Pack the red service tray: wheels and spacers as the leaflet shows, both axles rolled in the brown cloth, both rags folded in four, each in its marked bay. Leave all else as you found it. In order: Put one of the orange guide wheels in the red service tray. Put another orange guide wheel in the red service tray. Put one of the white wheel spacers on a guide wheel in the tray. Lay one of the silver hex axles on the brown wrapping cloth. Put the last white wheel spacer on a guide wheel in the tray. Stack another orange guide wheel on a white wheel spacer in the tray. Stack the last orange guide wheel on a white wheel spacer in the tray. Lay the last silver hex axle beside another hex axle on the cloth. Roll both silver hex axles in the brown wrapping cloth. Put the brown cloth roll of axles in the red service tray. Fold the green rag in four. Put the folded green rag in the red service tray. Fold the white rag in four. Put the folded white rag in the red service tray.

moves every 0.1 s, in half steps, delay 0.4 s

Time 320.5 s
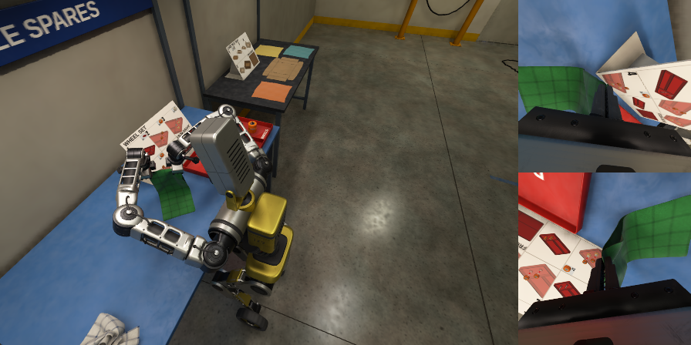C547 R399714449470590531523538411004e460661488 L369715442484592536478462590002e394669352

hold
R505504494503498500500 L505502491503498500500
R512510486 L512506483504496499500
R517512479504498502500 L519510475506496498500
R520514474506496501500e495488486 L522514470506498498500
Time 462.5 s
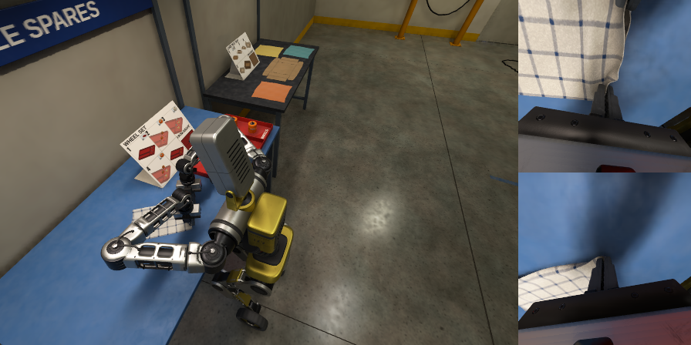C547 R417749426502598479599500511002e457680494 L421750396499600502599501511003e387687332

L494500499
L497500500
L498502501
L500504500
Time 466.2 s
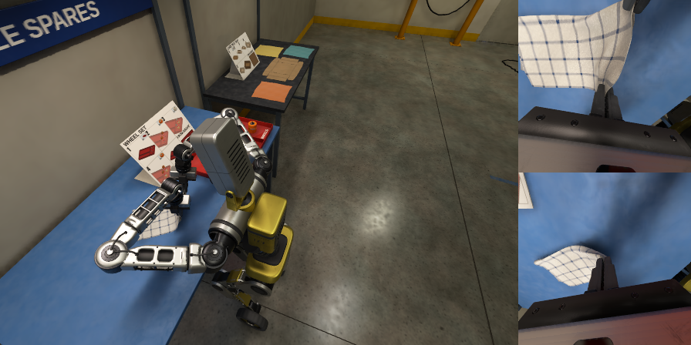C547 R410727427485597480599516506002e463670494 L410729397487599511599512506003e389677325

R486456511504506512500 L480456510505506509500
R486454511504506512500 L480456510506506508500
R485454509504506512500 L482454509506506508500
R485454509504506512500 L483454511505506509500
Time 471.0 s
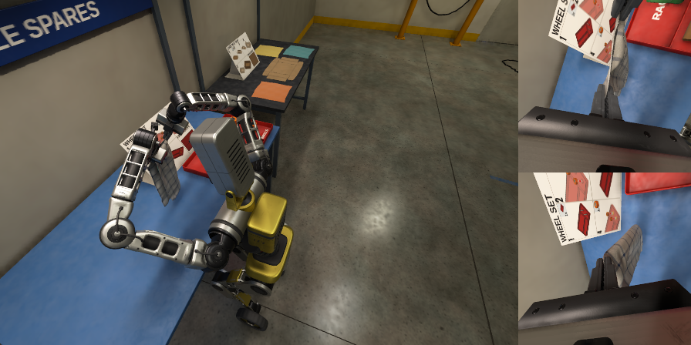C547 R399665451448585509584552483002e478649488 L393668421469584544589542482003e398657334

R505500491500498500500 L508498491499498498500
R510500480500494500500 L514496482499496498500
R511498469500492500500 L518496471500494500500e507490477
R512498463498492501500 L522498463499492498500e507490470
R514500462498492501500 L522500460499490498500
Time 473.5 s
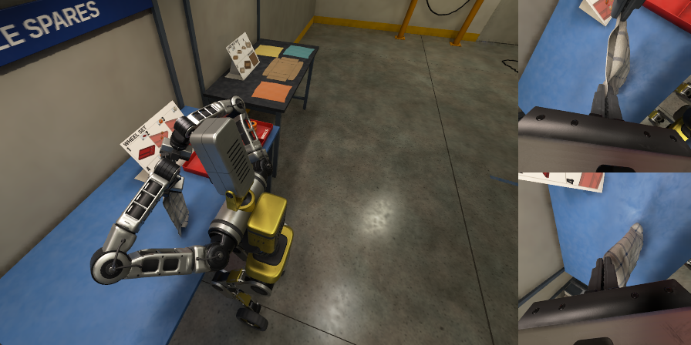C547 R406680419452587490587548509002e471648483 L410682389464589529593535509003e401657312

R465530497 L469528496
R466528496498498501500 L468528497498498497500
R466528496 L468528497496498495500
R466530496499500498500 L468528497496498495500
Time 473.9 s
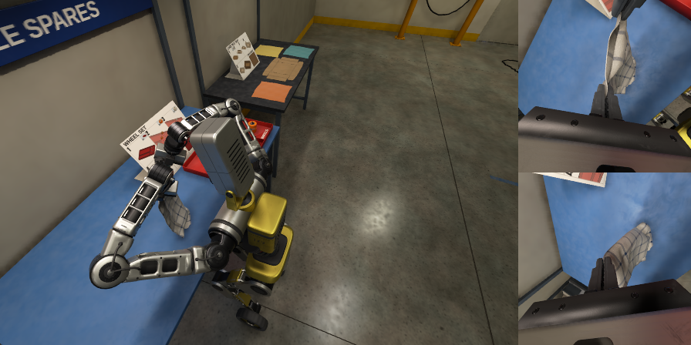C547 R399686418453588488587548510002e466651483 L403688388465590526594533511003e400661310

R466530496499500498500 L468528494498498497500
R466530496 L468528494498498497500
R468530497 L468528497496500495500
R468530497499498498500 L468530497496500495500
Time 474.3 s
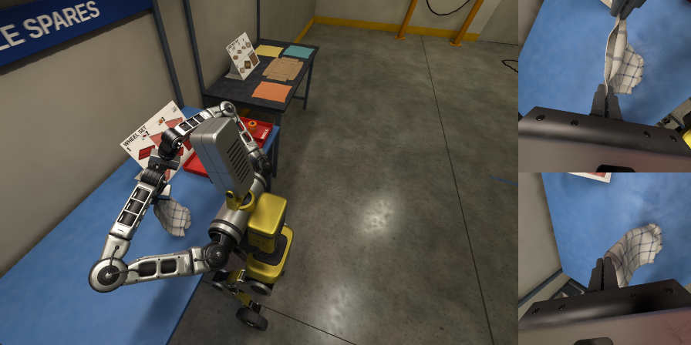C547 R391692417453587487587548511002e461654482 L396694388467592523594531511003e398665309

R466528496 L466530496496498495500
R466530496 L466528496495498496500
R468530497 L468528494495498496500
R468530497 L469530496496498495500
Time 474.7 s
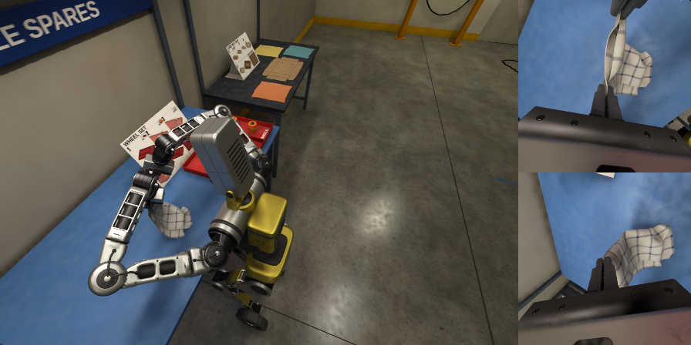C547 R384699416454588486587547510002e456657480 L389701387470593520595528511003e396670307

R466528496497500500500 L468530497496498495500
R466530496 L466530496496498495500
R468530497 L468528497
R468530494500498500500 L469528496498500497500
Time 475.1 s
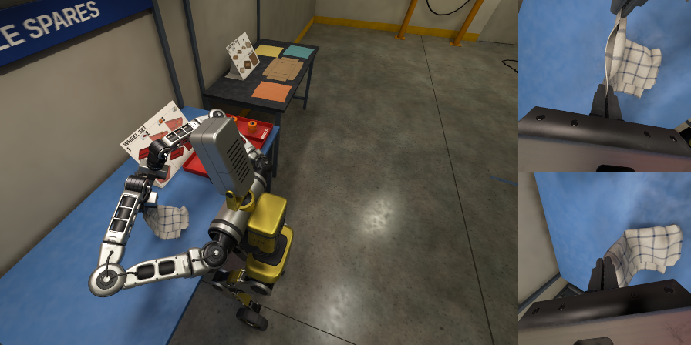C547 R377706415455588485588547511002e451661477 L382707386473595516596526511003e395674307

R468530494 L469530496495500494500
R469532496 L470532498495498494500
R470532498499500498500 L470532498497498492500
R470532498 L469532496498500494500
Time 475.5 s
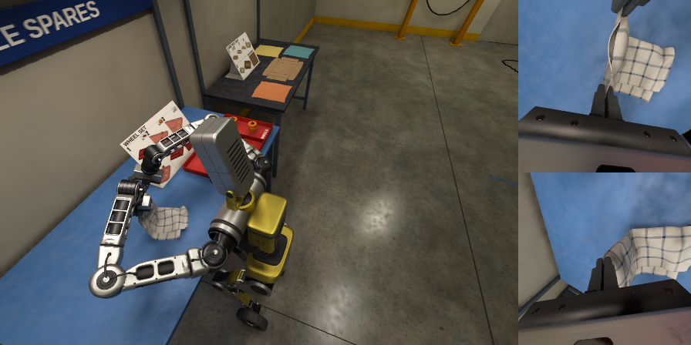C547 R369712414455588484588546510002e446665474 L375714385476596514597523511003e393678307

R470532498 L471534495498500494500
R471532495 L472532496495498494500e496506508
R469532496499500498500 L470532498495498494500
R470534498 L470530498497500492500
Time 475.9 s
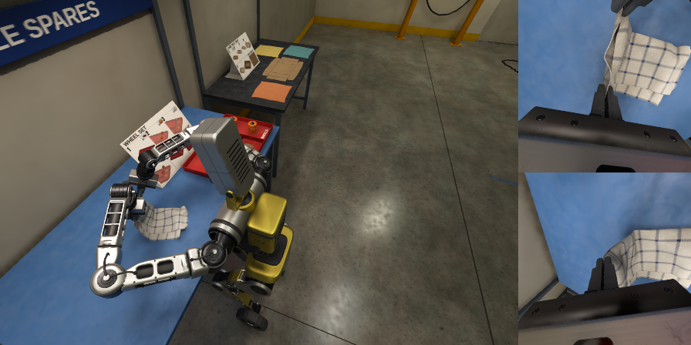C547 R364719413456588484588546511002e441670471 L369720384480597511598518512003e392681309

R470534498499498498500 L471534495497500492500
R472532496 L472534496496500495500
R472532496502500499500 L473532498496500495500
R472534496502500499500 L473532498497498492500
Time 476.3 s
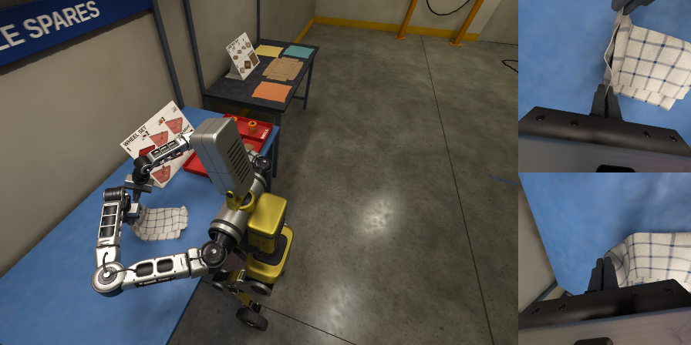C547 R356727413457589483589545510002e437675467 L361728384486599508598513511003e391683311

R474536495 L472536496497498492500
R475536497499500498500 L475536497496500495500
R475534497500500497500 L478536497498500497500
R475536497 L475536497499500496500
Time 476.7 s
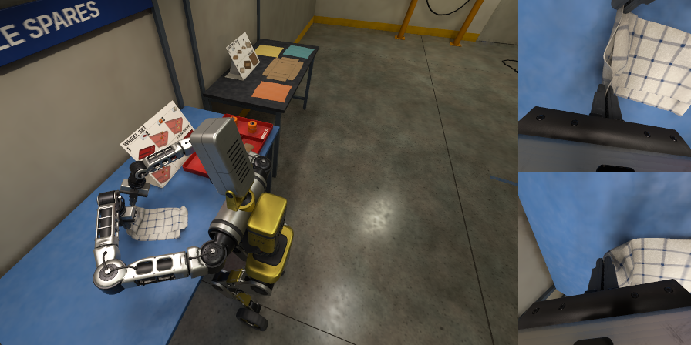C547 R350734412459589483589543511002e433681462 L355735383491599505599508511003e389687313

R478534497502500499500 L475536497498500494500
R482528499 L482528499
R487518500499500498500 L489520499499500498500
R494508499
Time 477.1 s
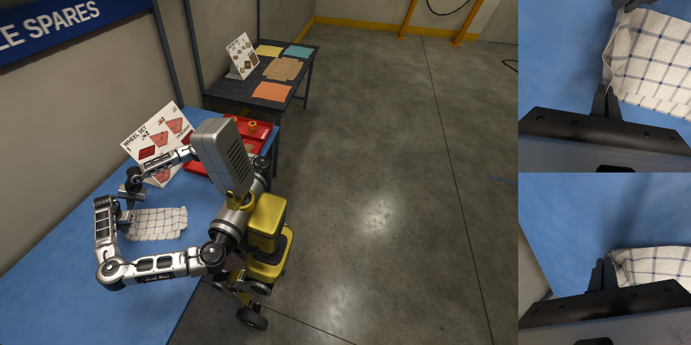C547 R344742411460590482590542511002e430687456 L350743382495600503599504512003e388690317

hold
R500500500 L500500500
hold
R499500498
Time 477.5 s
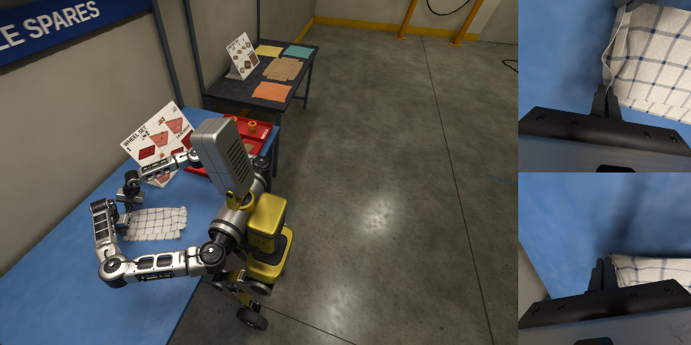C547 R340747411461591482591541511002e428692449 L346749382498600502599502512003e387693320

R494502495 L496504498
R490502493 L492506499
R487502490 L489508499
R488502491 L490506500
R494502495503500500500 L494504499
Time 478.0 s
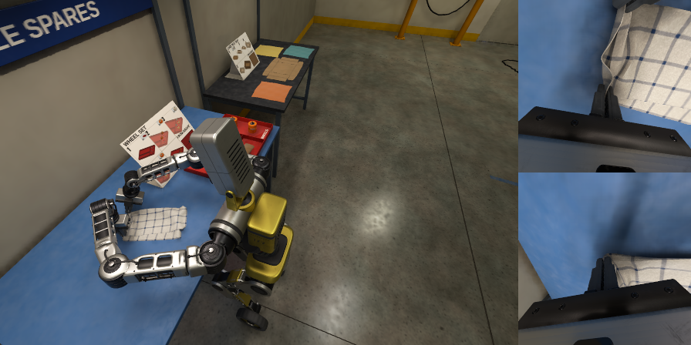C547 R340747410461590482591541511002e428693449 L346749382498600502599502512003e387693320

hold
hold
hold
hold
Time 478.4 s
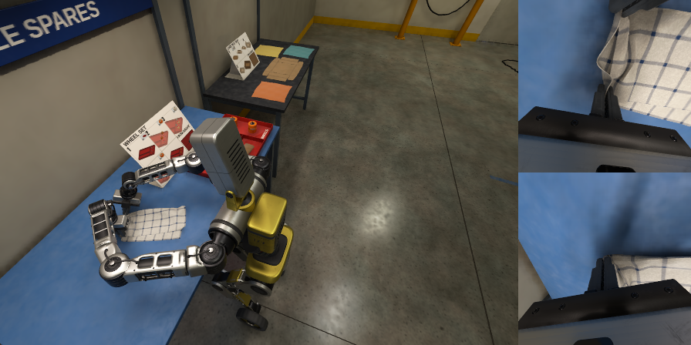C547 R338748409461591482591541511002e427694443 L344750381498600502599502512003e387694321

L500504500
L500508500
hold
L500506500499500498500
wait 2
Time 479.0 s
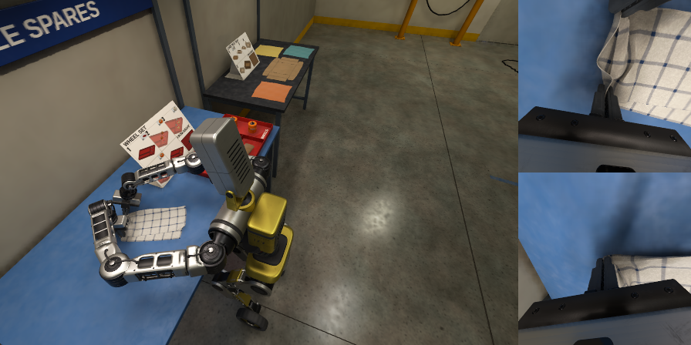C547 R338748409461591483591541511002e427694442 L344751381498600502599502512003e387694321

hold
hold
hold
L497506500500500500513
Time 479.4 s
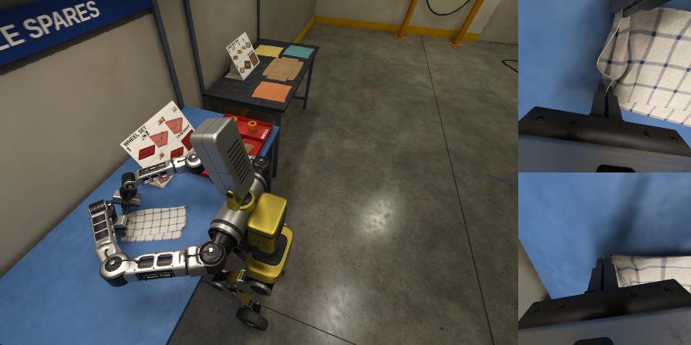C547 R338748409461591483591541511002e427694442 L344751381498600502599502512003e387694322

L492506496
L490504493
L490504493
L488504494
L488504494
L488504494
L487504493
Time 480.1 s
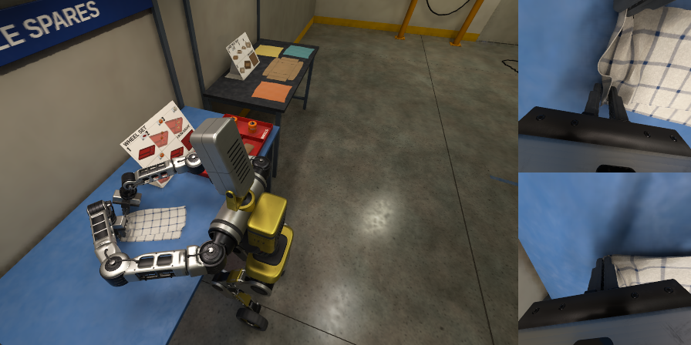C547 R338748409461591483591541511002e427694442 L342751381498600502599502512016e387694322

L491504495
L495504496
hold
hold
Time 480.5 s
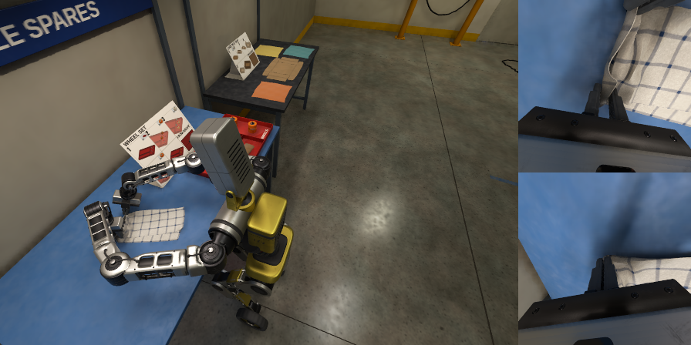C547 R338748409461591483591541511002e427694442 L340751379498600502599502512016e387695323

hold
L499506498499500496500
L499506498500500490500
L499506498500500487500
L500506500501500489500
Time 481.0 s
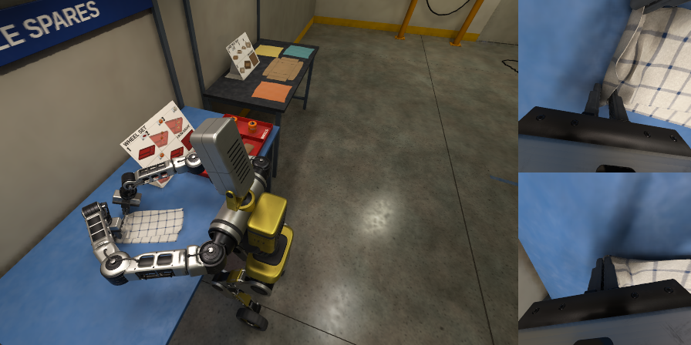C547 R338748409461591483591541511002e427694442 L339751379498600502599502512016e387695323

L502506499
L500506500500500497500
hold
hold
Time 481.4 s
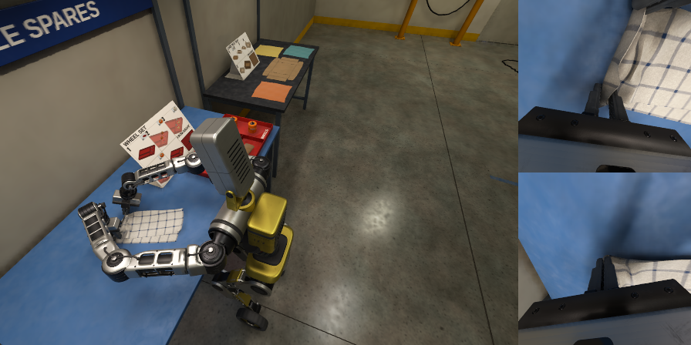C547 R338748409461591483591541511002e427694442 L339751379504600502599495512016e386695325

L499506498500500500497
L499506498500500497496
L496508498499500496500
L494508499499500496497
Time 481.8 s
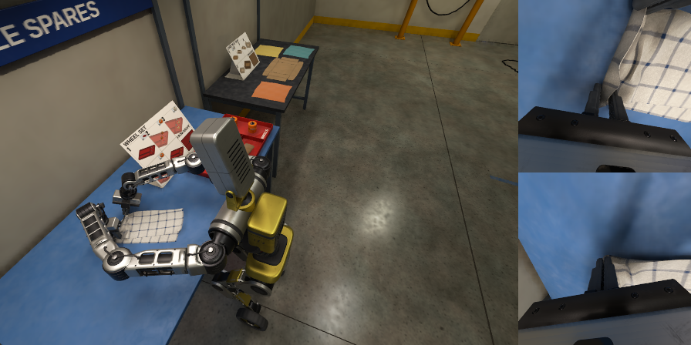C547 R338748409461591483591541511002e427694442 L339751379507600503599492512016e386696327

L493506498501500494500
L496506498500500497497
hold
L499508498
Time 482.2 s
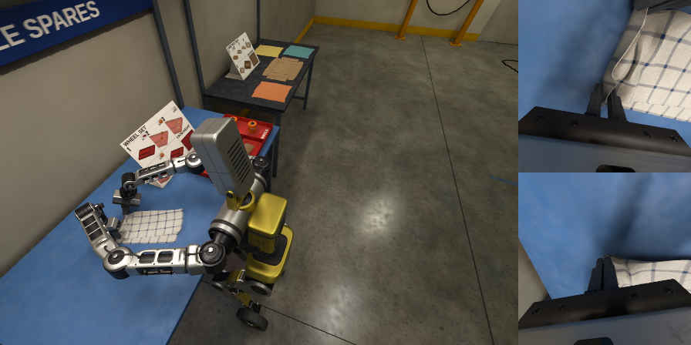C547 R338748409461591483591541511002e427694442 L338751379510600503599490512009e386696328

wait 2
L493500500500500503538
L489496499499500506500
L489486499499500508500
R500500500 L496476501499500508500
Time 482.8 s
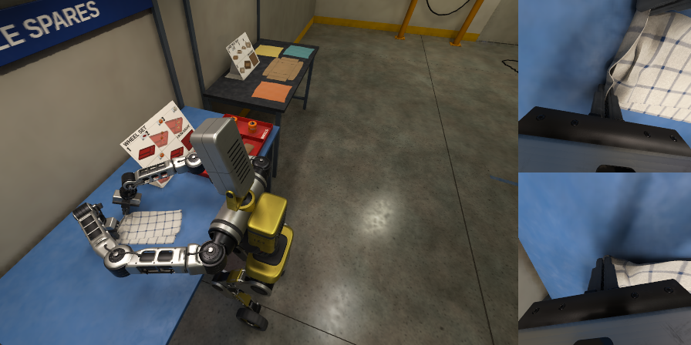C547 R338748409461591483591541511002e427694442 L338751379511599503599489511004e386696329

L504474502499500508500
L511474501499500506500
L516474501499500506500
L517474502
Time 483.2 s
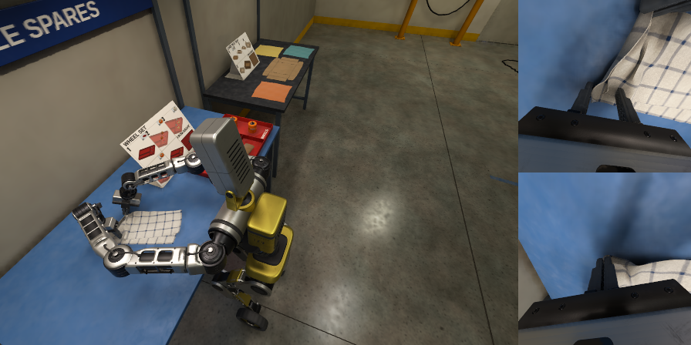C547 R338748409461591483591541511002e427694442 L336750379508600503599492512042e386695329

L520476503500500503500
L520478503500500503500
L514482502500500503500
L508488501
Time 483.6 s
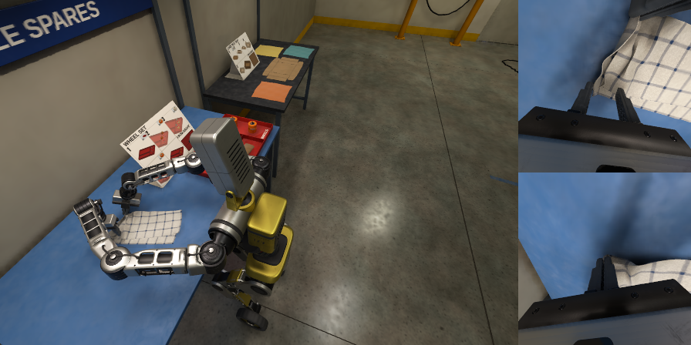C547 R338748409461591483591541511002e427694442 L338744379502600502599498512042e386692325

L506494501
hold
hold
L500502500
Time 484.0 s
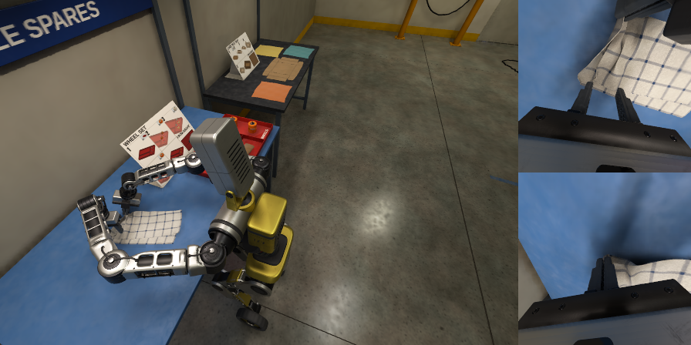C547 R338748409461591483591541511002e427694442 L342739379500600502599500512042e387690322

L500502500500500500497
L503508500
L507514500
L511520501
L514524502
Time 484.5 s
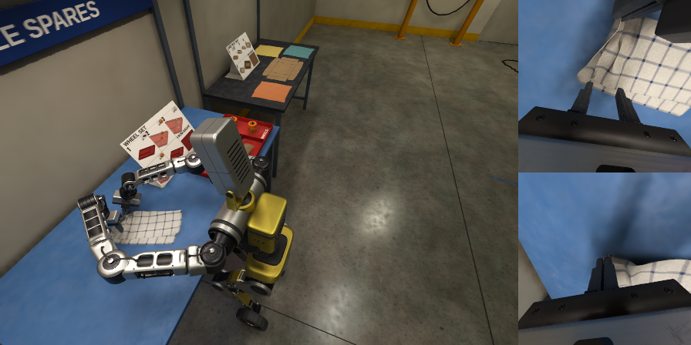C547 R338748409461591483591541511002e427694442 L342738379500600502599500512042e387689322

L513526500
L510528500
L507528502499500498500
L504528502
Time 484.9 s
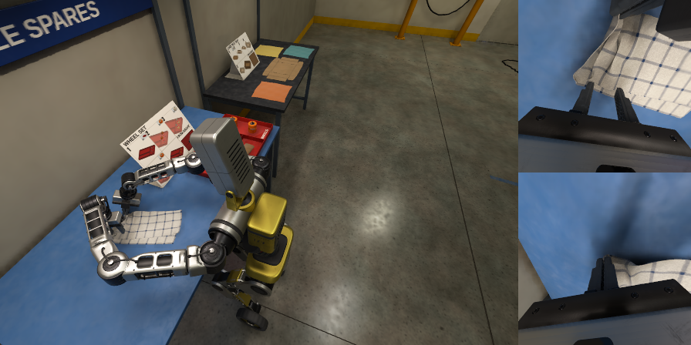C547 R338748409461591483591541511002e427694442 L344741380500600502599500512039e387690321

L503522500
L502516499
hold
hold
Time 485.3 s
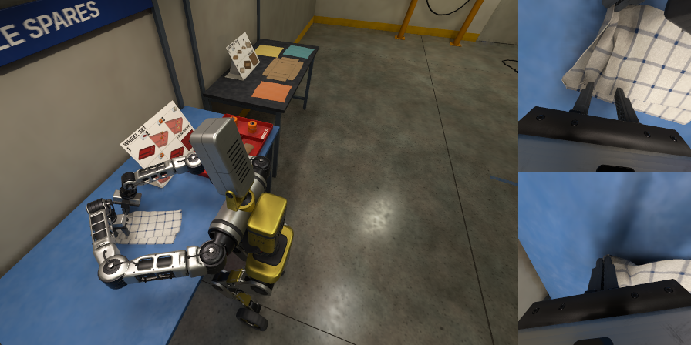C547 R338748409461591483591541511002e427694442 L346747380500600501599500512039e387693320

hold
hold
L500500500500500500497
hold
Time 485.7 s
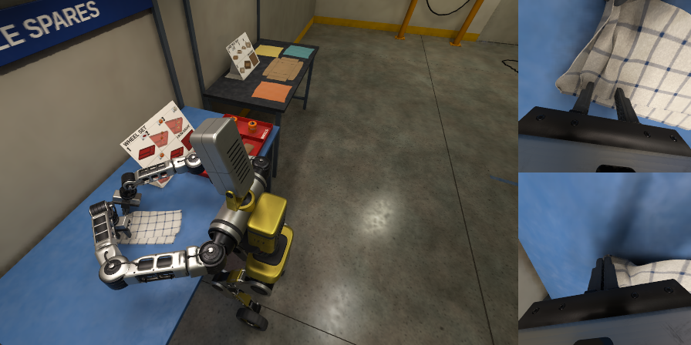C547 R338748409461591483591541511002e427694442 L347751380500600501599500512039e387695319

L500500500500500500497
hold
L500500500500500500497
hold
L500500500500500500497
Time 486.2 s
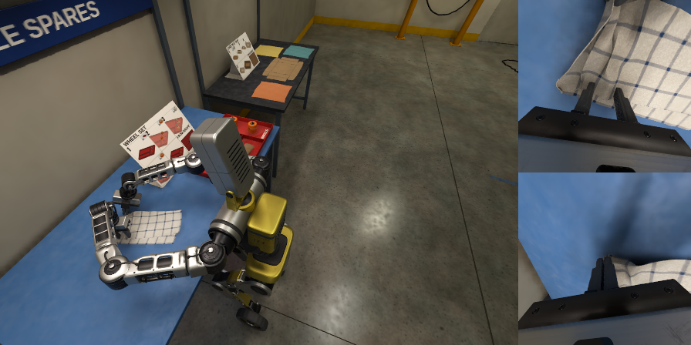C547 R338748409461591483591541511002e427694442 L346751380500600501599500512033e387695319

hold
L500502500500500500497
hold
L500500500500500500497
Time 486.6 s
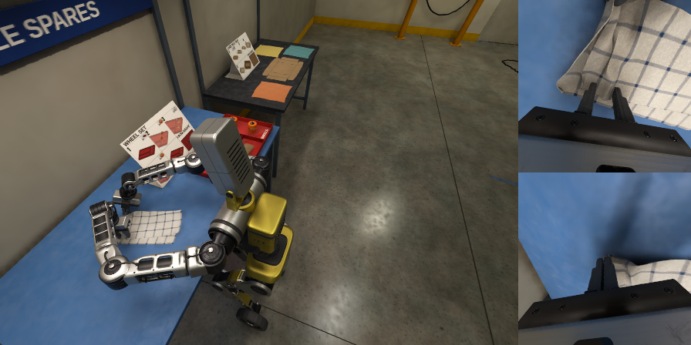C547 R338748409461591483591541511002e427694442 L347751380500600501599500512027e387695319

hold
L500500500500500500497
hold
L500500500500500500497
